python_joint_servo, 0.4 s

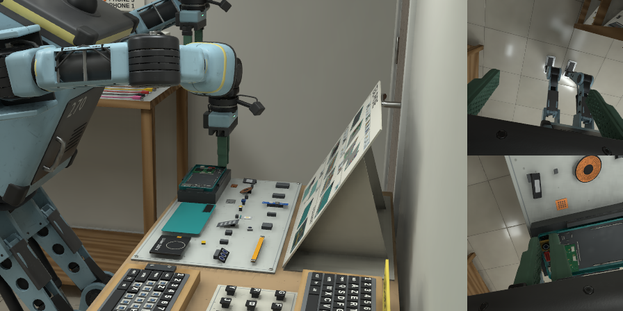R joints 127 19 -105 102 -83 77 82, 463 -44 907, 1 0 -100, -2 -100 0, 12. L joints 140 57 -77 131 122 -105 80, 329 231 1105, 0 0 -100, 0 -100 0, 110. Torso joints 401. Base. Camera 757 -1616 1405, -16 94 -29, 98 17 1
right.servo_j([2.225, 0.337, -1.833, 1.783, -1.451, 1.340, 1.429])
right.gripper.move(0.012)
left.servo_j([2.449, 0.992, -1.347, 2.287, 2.123, -1.829, 1.394])
left.gripper.move(0.110)
torso.move(0.401)
base.move(0.000, 0.000, 0.000)

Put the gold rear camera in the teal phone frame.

right.servo_j([2.220, 0.339, -1.833, 1.784, -1.456, 1.338, 1.428])
right.gripper.move(0.009)
left.servo_j([2.450, 0.991, -1.346, 2.286, 2.124, -1.830, 1.394])
